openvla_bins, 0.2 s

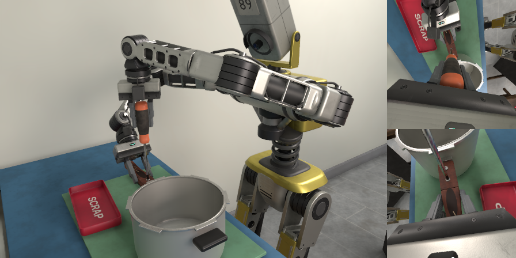R -161 152 1008, 41 86 -31, -84 22 -50, 40. L -144 -19 906, 3 93 35, 100 -5 4, 35. Base. Camera 611, -3 -94 -35

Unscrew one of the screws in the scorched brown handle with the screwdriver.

128 128 128 128 128 128 70 128 128 128 125 44 97 58 128 128 128
